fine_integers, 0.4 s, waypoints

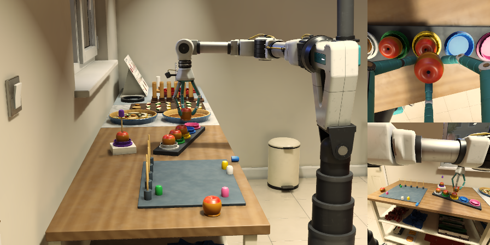R 492 -587 935, 0 2 -100, -74 -67 -1, 50, tips 0 -32 199, 28 16 199, -27 16 199. Base. Camera 572 1597 1379, -3 -98 -22, -100 3 -1
49230,-58718,93451,-28559,12591,197,5034,0,-3153,19918,2754,1616,19915,-2697,1578,19945,0,0,0

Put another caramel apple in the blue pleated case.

48475,-67446,90217,-28400,12520,293,3548,0,-2330,19756,1737,1026,19684,-1667,971,19694,5,-2,-1
